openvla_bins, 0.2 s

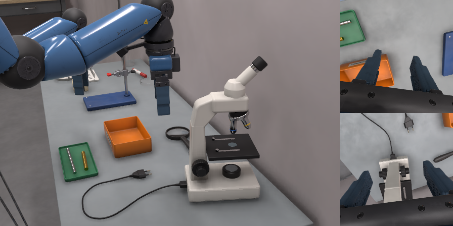R -19 -28 950, 4 91 41, -9 -40 91, 94. L -291 -86 1283, -2 86 51, 5 -51 86, 54. Base. Camera 1411, -3 -91 -41

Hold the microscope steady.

132 127 127 128 129 127 255 137 137 118 135 152 143 103 128 128 128
